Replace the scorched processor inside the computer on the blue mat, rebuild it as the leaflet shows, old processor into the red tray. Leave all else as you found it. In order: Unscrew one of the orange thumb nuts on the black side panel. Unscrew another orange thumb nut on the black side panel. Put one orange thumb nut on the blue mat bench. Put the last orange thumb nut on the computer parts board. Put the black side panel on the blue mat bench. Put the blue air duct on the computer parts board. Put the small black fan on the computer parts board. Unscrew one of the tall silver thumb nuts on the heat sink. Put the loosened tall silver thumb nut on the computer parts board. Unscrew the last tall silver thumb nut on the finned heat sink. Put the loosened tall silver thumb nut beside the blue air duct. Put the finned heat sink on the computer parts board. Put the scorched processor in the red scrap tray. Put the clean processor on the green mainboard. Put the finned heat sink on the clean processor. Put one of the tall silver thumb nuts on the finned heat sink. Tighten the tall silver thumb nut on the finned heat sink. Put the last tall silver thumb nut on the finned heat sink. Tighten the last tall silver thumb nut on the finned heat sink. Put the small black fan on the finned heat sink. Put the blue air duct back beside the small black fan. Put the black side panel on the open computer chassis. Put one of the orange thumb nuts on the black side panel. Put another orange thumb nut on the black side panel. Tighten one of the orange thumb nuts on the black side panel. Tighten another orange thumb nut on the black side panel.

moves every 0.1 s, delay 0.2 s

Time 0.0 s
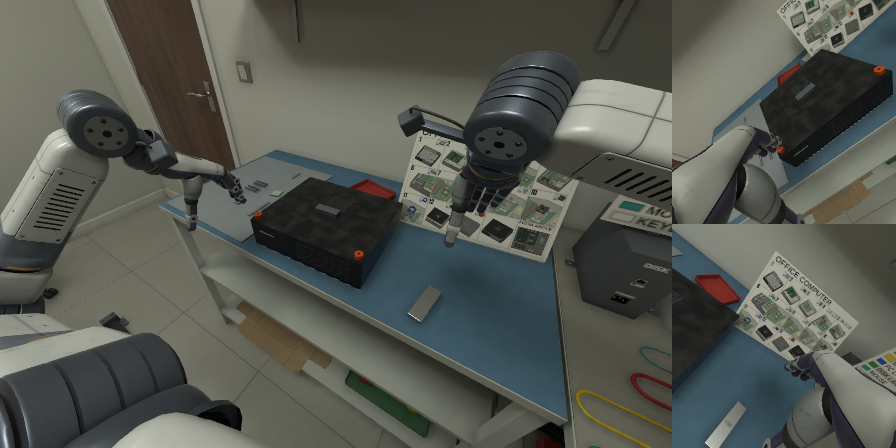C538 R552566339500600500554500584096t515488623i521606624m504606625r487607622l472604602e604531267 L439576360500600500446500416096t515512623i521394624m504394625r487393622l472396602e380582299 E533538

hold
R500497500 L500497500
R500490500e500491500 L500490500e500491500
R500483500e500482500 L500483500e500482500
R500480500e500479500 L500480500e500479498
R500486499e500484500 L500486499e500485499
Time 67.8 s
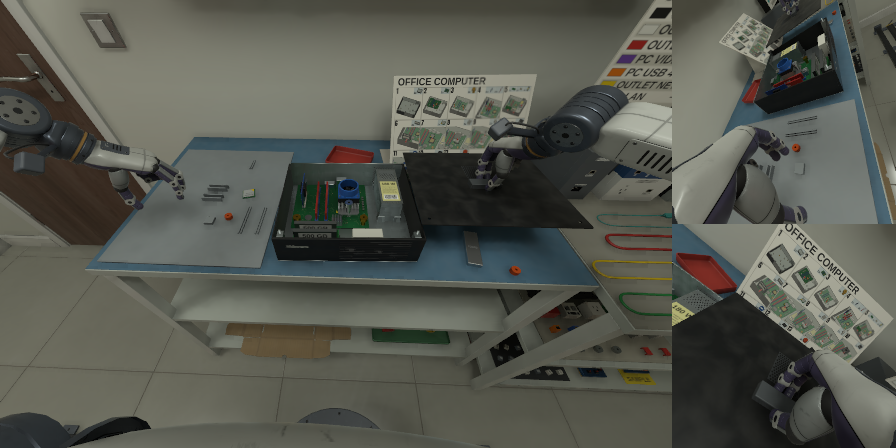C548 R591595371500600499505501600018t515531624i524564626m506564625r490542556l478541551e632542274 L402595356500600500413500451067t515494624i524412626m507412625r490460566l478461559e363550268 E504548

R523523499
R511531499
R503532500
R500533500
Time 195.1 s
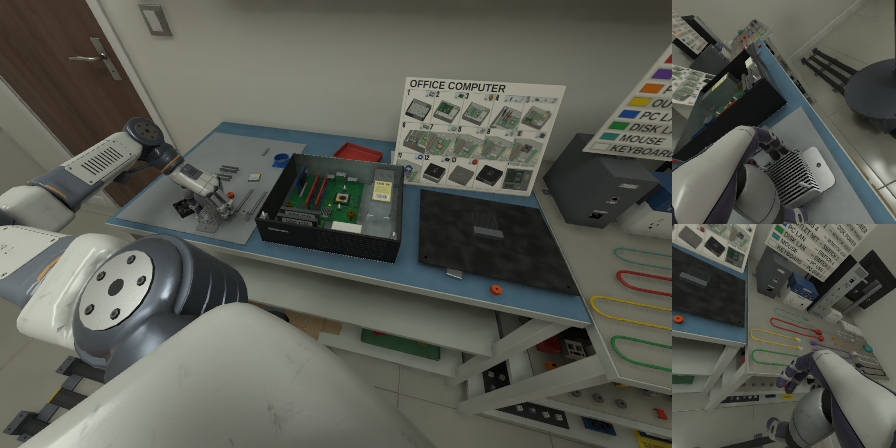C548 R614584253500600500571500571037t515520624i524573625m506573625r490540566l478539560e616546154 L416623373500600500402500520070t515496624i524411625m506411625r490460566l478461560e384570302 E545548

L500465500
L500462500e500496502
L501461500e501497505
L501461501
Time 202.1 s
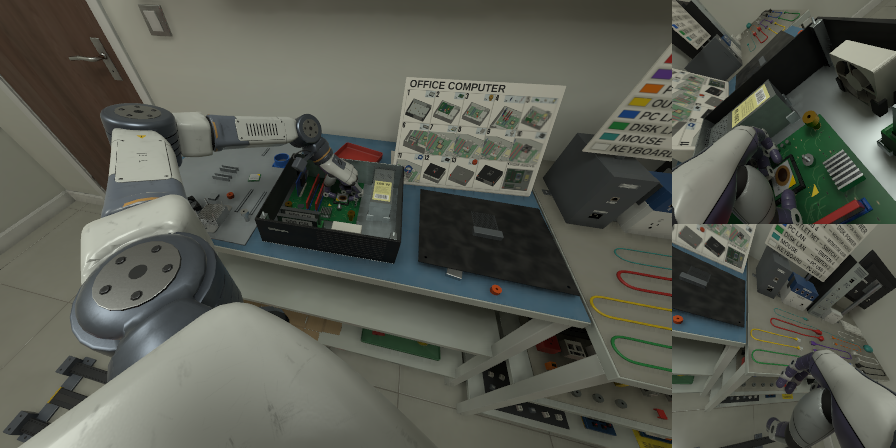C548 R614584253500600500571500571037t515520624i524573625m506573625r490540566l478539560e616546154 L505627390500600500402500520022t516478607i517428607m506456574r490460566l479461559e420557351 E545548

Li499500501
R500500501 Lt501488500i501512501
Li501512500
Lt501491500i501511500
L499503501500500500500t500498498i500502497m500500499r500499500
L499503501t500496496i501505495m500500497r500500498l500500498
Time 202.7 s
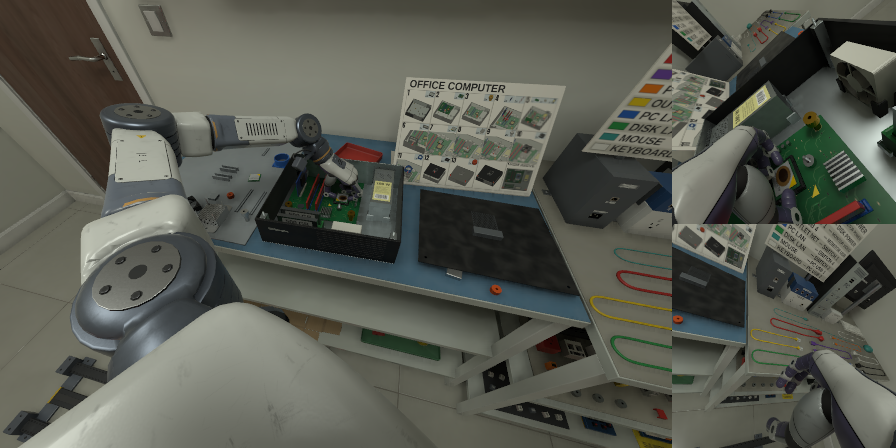C548 R614584253500600500571500571037t515520624i524573625m506573625r490540566l478539560e616546155 L505627390500600500402500520019t516478608i517430610m506456574r490460566l479461559e420557351 E545548

L499502501r500500497
Lt501494498i501506498m500500497r500500497l501500497
L500499500m500500497r500500497
Lm500500497r500500497l501499497
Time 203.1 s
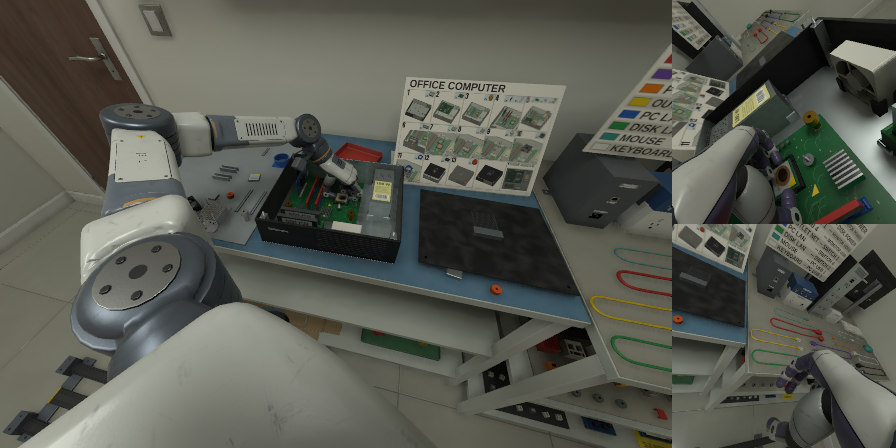C548 R614584253500600500571500571037t515520624i524573625m506573625r490540566l478539560e616546154 L505627390500600500402500520020t517477607i517430608m506456572r490460564l479461558e420557351 E545548

hold
Lm500500497r500500497l500500498
Lt500494498m500500497l500500498
L500498500m500500497r500499497l500500498
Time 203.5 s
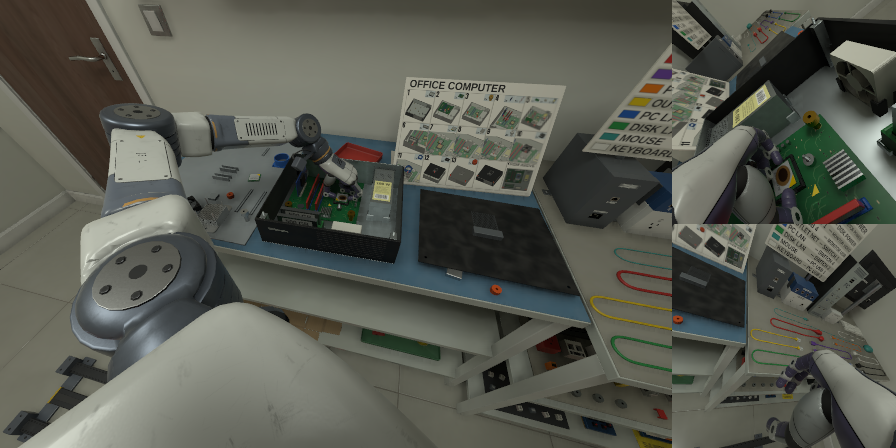C548 R614584253500600500571500571037t515520624i524573625m506573625r490540566l478539560e616546154 L505627390500600500402500520019t517478607i517430608m506456569r490460561l479460555e420557351 E545548

L500497499m500500497l500499498
L500494500
L500491500
L500486500m500499498r499499499l500499499
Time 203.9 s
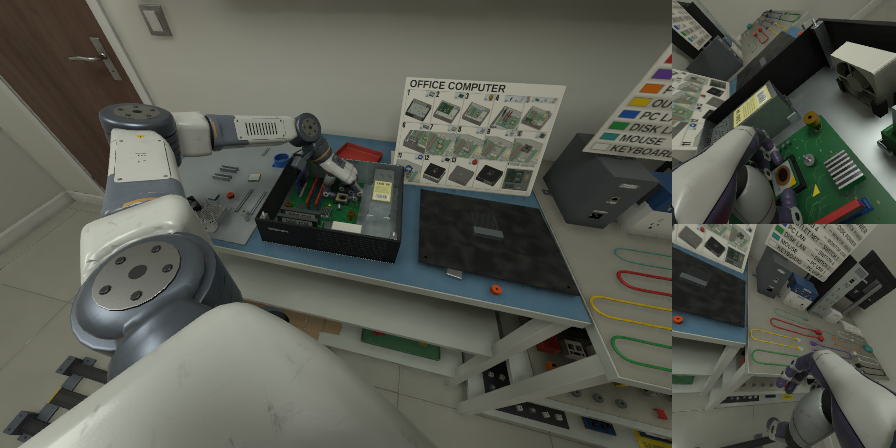C548 R614584253500600500571500571037t515520624i524573625m506573625r490540566l478539560e616546154 L505627390500600500402500520020t517478607i517430608m506456565r491460558l479460553e419557351 E545548

L500481500
L500471500
L500462500r500498499
L501456502500498500500
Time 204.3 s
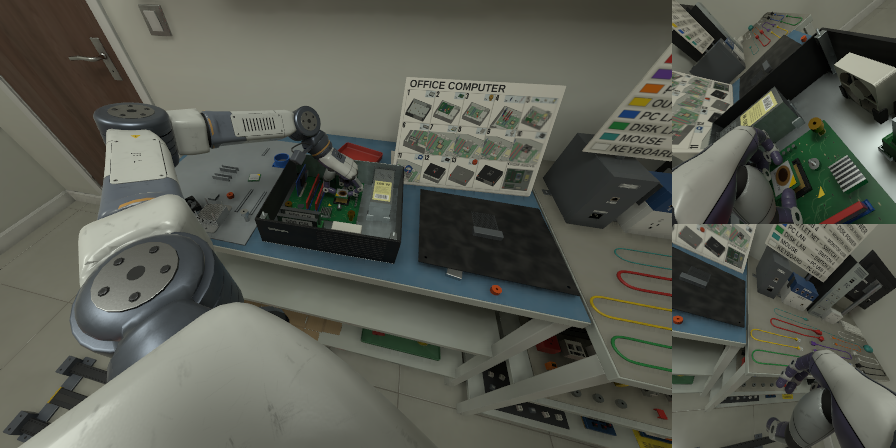C548 R614584253500600500571500571037t515520624i524573625m506573625r490540566l478539560e616546154 L505622390501600500402501520020t517478607i517430608m506455563r490459557l478459551e418557350 E545548

L501457506500493500500
L505465520500478500500
L509475536500462501500
L514487548499450500500
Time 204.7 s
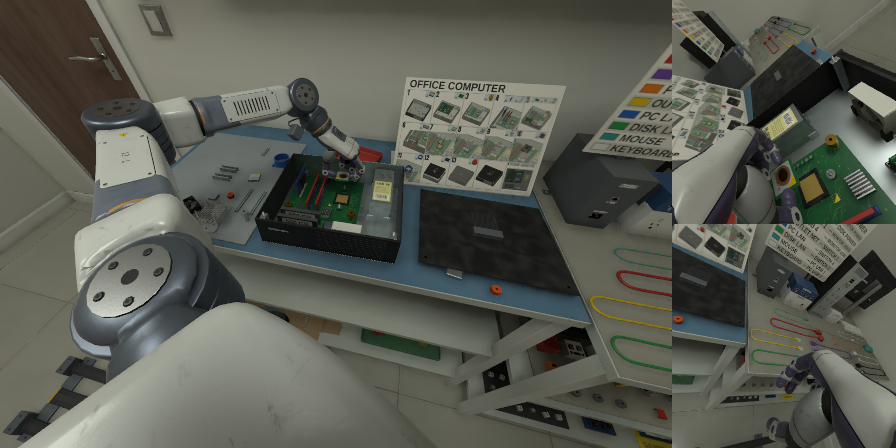C548 R614584253500600500571500571037t515520624i524573625m506573625r490540566l478539560e616546155 L505606391501600500401501517020t517478607i517430608m506455562r490457556l478459551e417555349 E545548

L515495551500447500500e517491509
L515500553500445500500
L515499553501444500500
L516500554501443500500
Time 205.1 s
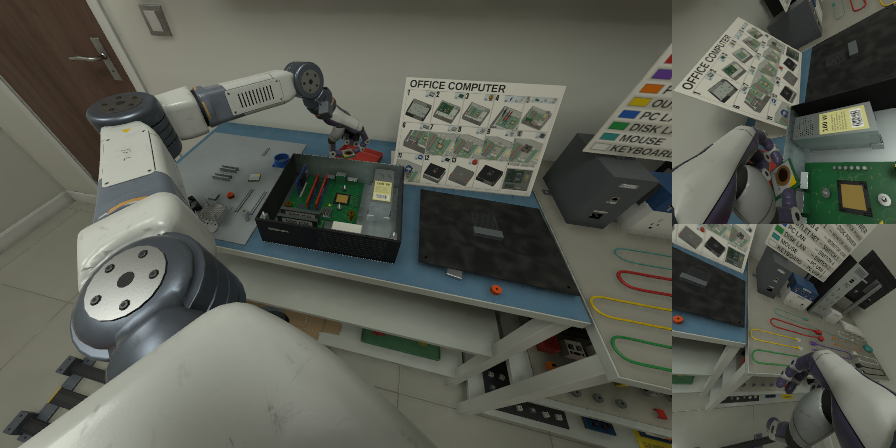C548 R614584253500600500571500571037t515520624i524573625m506573625r490540566l478539560e616546154 L509599407500600499409500458020t517478607i517430608m506455562r490457556l478459551e421553351 E545548

L516501553501443501500
L516502554501443501500e569488520
L515505552501445501500e578491515
L512514543501454501500
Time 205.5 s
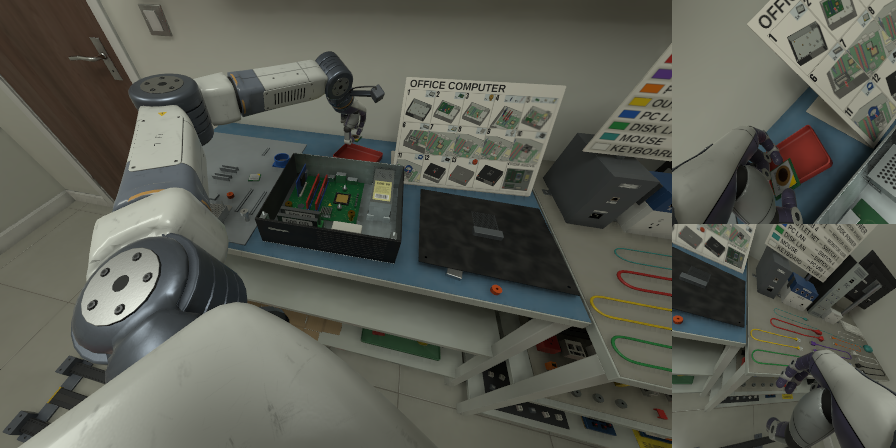C548 R614584253500600500571500571037t515520624i524573625m506573625r490540566l478539560e616546155 L515599428501600499463499407020t517478607i517430608m506455562r490457556l478459551e437549359 E545548

L509526531501466501500
L505535518501480501500
L502538508
L500539501
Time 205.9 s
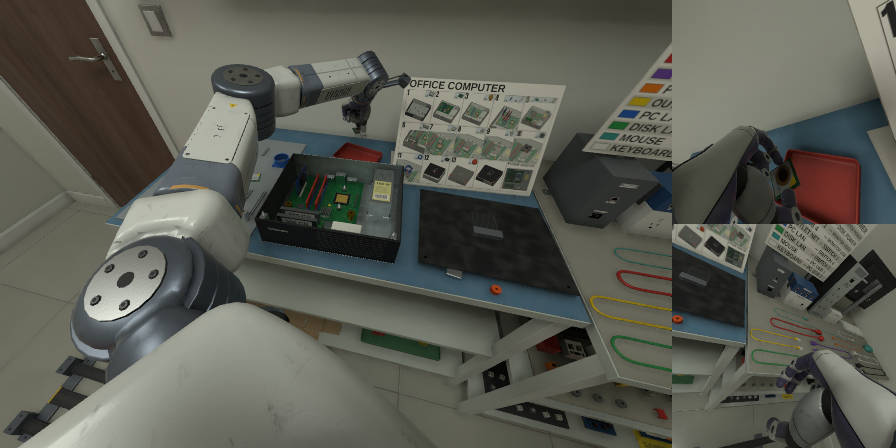C548 R614584253500600500571500571037t515520624i524573625m506573625r490540566l478539560e616546155 L519603445501600499524499403020t517478607i517430608m506455562r490457556l478459551e465548363 E545548

L500536500
L499524500
L500511500
hold
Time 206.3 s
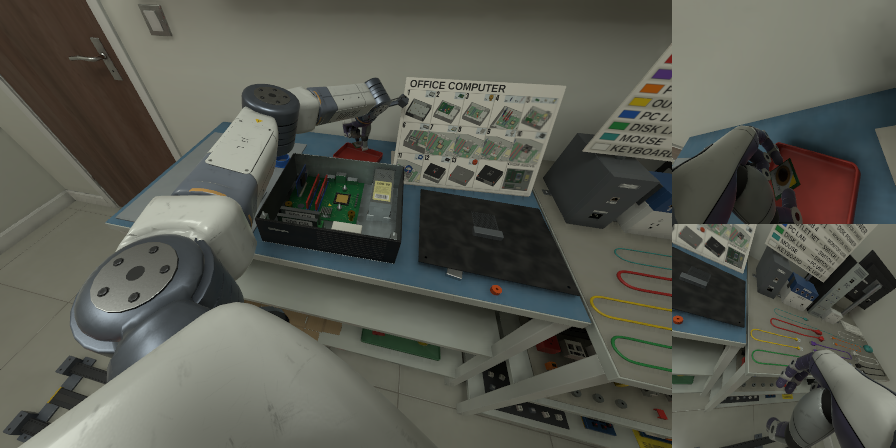C548 R614584253500600500571500571037t515520624i524573625m506573625r490540566l478539560e616546155 L520618447501600500531499405020t517478607i517430608m506455562r490457556l478459551e471556363 E545548

hold
R500500500
L500503499500500501500
L500509498
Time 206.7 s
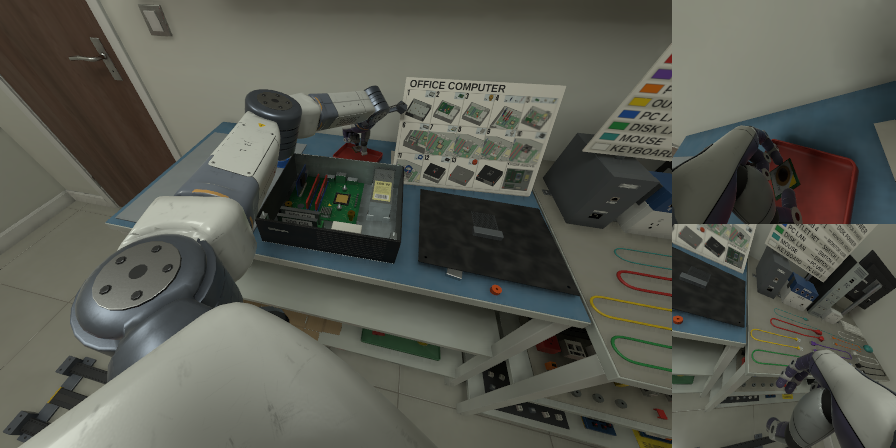C548 R614584253500600500571500571037t515520624i524573625m506573625r490540566l478539560e616546155 L520621447501600500531500405020t517478607i517430608m506455562r490457556l478459551e471557363 E545548

L500513497
L500514497e501502500
L500513499
L500513499
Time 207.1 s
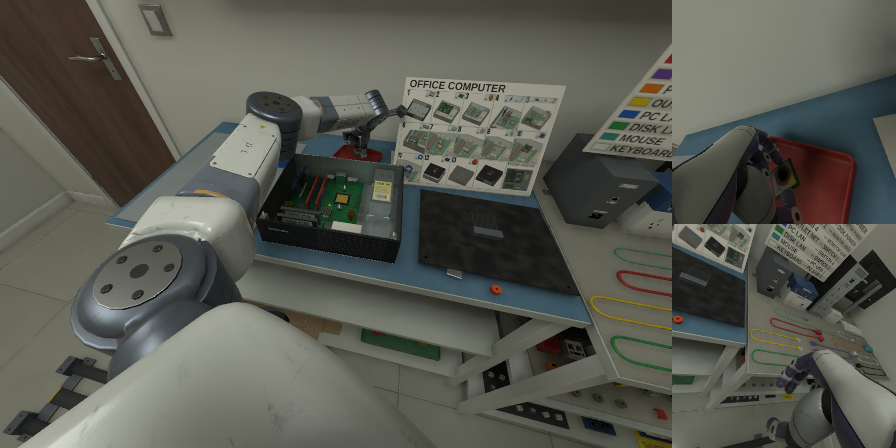C548 R614584253500600500571500571037t515520624i524573625m506573625r490540566l478539560e616546155 L520624447500600500531500405020t517478607i517430608m506455562r490457556l478459551e471558363 E545548

L500511500
L500508500
L500504500
L499503500
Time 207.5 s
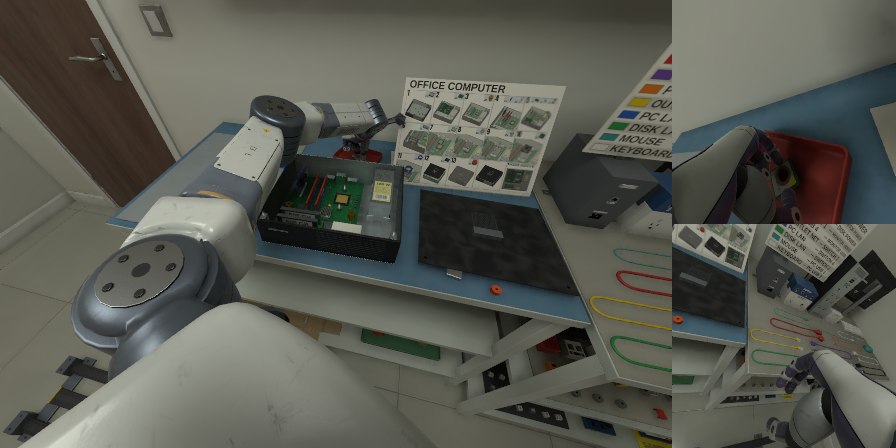C548 R614584253500600500571500571037t515520624i524573625m506573625r490540566l478539560e616546155 L520629446500600500531500405020t517478607i517430608m506455562r490457556l478459551e472560363 E545548

L500502500
hold
L500501500
hold
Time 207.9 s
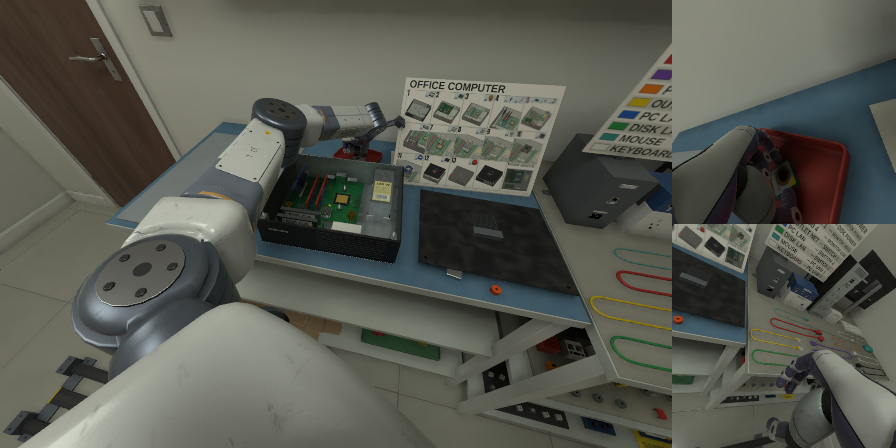C548 R614584253500600500571500571037t515520624i524573625m506573625r490540566l478539560e616546155 L520630446500600500531500405020t517478607i517430608m506455562r490457556l478459551e473561363 E545548

hold
Lt500497499i501504499
Lt500499500i500501500
Lt500502500i500498500
Lt499504500i499496500
hold
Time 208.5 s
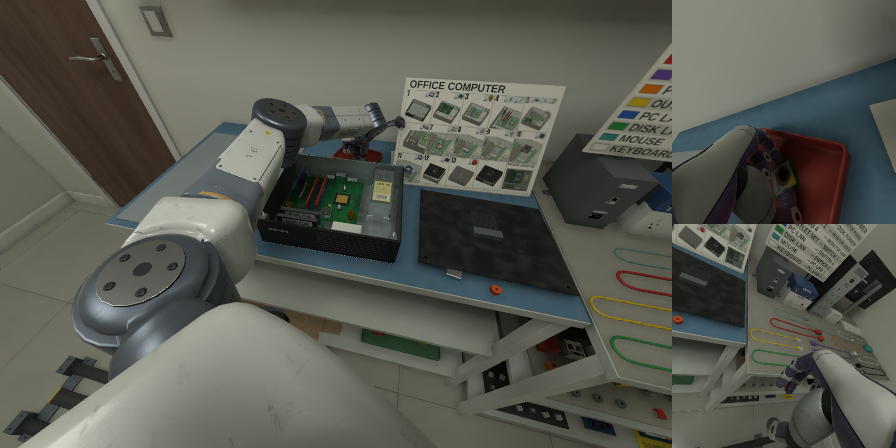C548 R614584253500600500571500571037t515520624i524573625m506573625r490540566l478539560e616546155 L520631446500600500531500405020t517478607i517430608m506455562r490457556l478459551e473561363 E545548

Lt500502500
hold
Li500498501
hold
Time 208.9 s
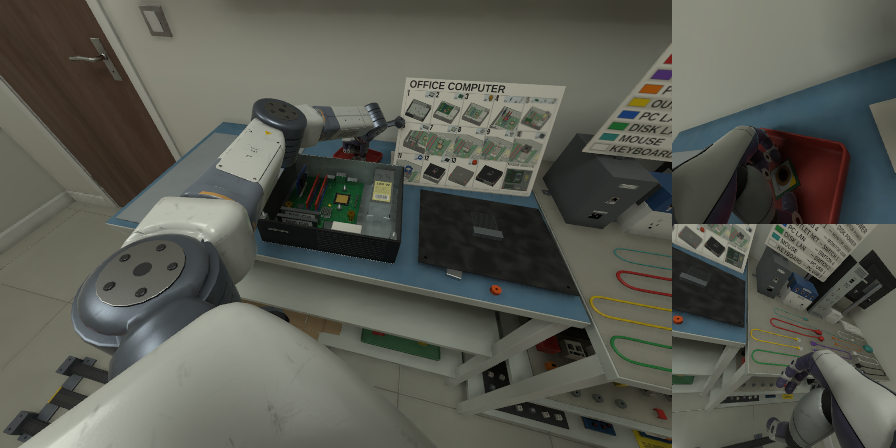C548 R614584253500600500571500571037t515520624i524573625m506573625r490540566l478539560e616546155 L520631446500600500531500405025t517481607i517427608m506455562r490457556l478459551e473561363 E545548

hold
hold
Li500498500
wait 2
L500493500t500499499i500502499m500501512r500503510l501502508
L500484500t499496499i500505499m500501510r500503508l501502507
L500471501t500495498i501506498m500500504r500501503l500501503
L500462500t500496499m500500497r500500497l500500498
L500457500t500500501i499498501m500500503r500500502l500500502
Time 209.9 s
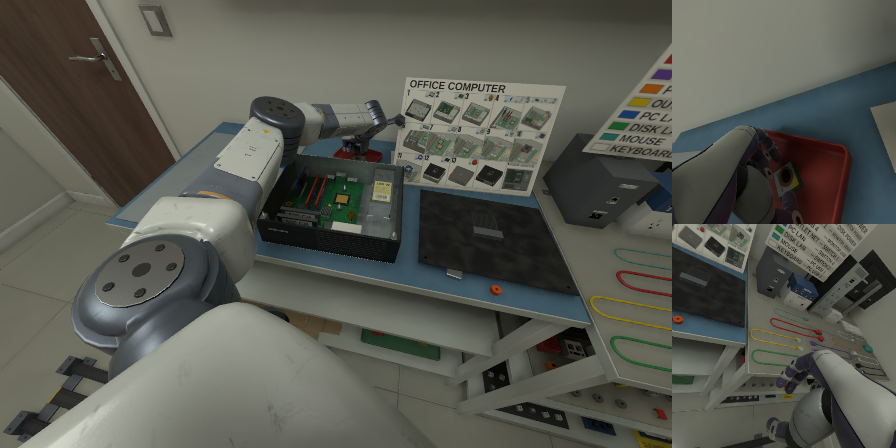C548 R614584253500600500571500571037t515520624i524573625m506573625r490540566l478539560e616546154 L520628446500600500532500405023t517480606i517427607m506457571r490460563l479461557e472560363 E545548

L500455500t500502501i499497501r500500505e496478500
L498455500500499500500i499497501
L494457498500497500500r500500502
L477466492500490500500
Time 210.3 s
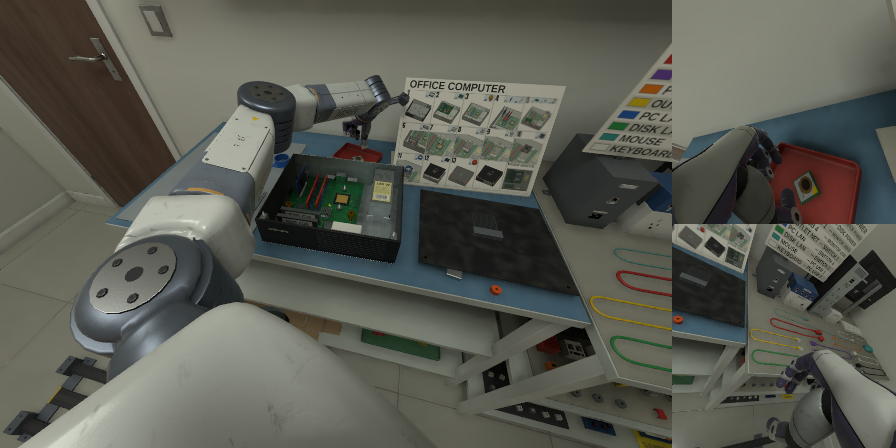C548 R614584253500600500571500571037t515520624i524573625m506573625r490540566l478539560e616546155 L520612446500600500532500405020t516478606i517429607m506457573r490460564l479461558e469553363 E545548

L459475487500483500500
L443487483499477500500
L438496482499474500500e458494495
L434501481499472501500
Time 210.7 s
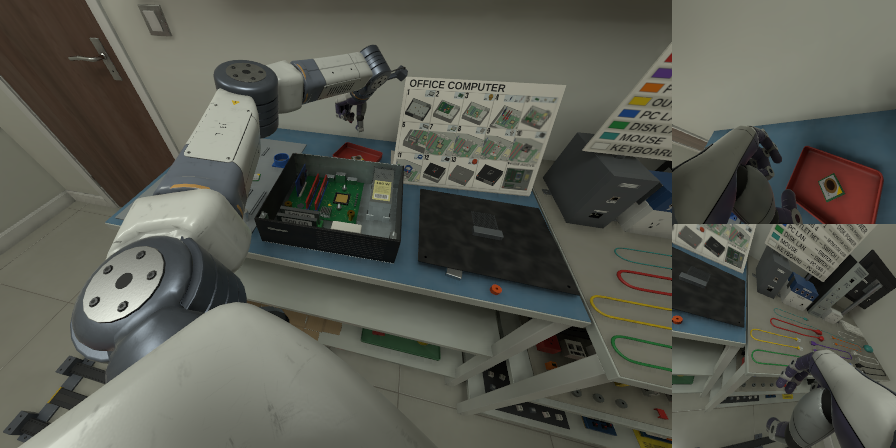C548 R614584253500600500571500571037t515520624i524573625m506573625r490540566l478539560e616546155 L511598444500600501543501410022t516479606i517428607m506456574r490460566l479461559e461546363 E545548

L434501480499472501500
L435501480499472500500
L435500480500472500500
L434501480500472500500
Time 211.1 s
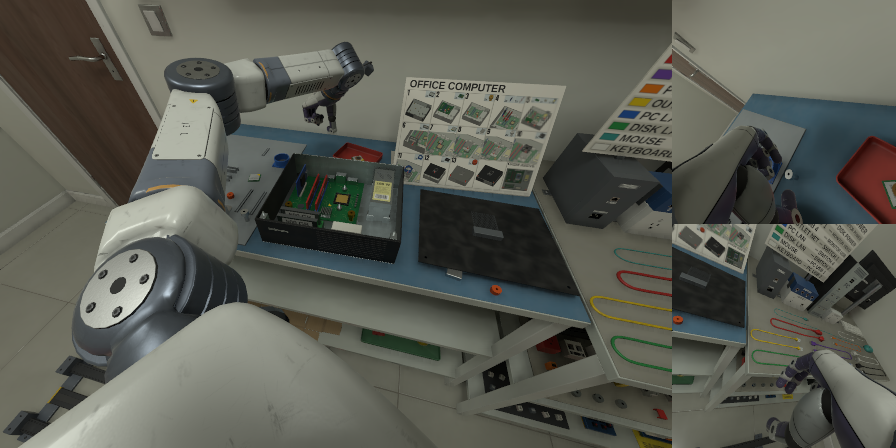C548 R614584253500600500571500571037t515520624i524573625m506573625r490540566l478539560e616546154 L487597436500600500572500430022t516479606i517428607m506456574r490460566l479461559e445545360 E545548

L434501480499472501500e465506486
L435501480499472500500e468505486
L436501480499472500500e469507485
L439506481499474500500e472509485
